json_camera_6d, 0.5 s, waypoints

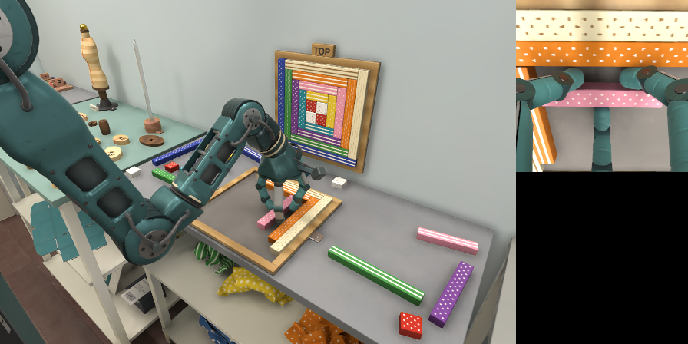R 53 83 723, 6 87 49, -93 23 -28, 40, tips 0 -29 153, 25 14 153, -25 14 152. Base. Camera 472, -3 -86 -52
{"arm": {"position": [0.053, 0.083, 0.723], "rotation": [0.360, 0.443, -0.821, -0.931, 0.229, -0.284], "gripper": 0.040, "thumb": [0.000, -0.029, 0.153], "index": [0.025, 0.014, 0.153], "middle": [-0.025, 0.014, 0.152]}, "base": [0.000, 0.000, 0.000]}

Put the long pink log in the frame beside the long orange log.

{"arm": {"position": [0.057, 0.076, 0.716], "rotation": [0.333, 0.315, -0.889, -0.923, 0.304, -0.238], "gripper": 0.042, "thumb": [0.000, -0.029, 0.152], "index": [0.026, 0.015, 0.153], "middle": [-0.025, 0.015, 0.152]}, "base": [0.000, 0.000, 0.000]}
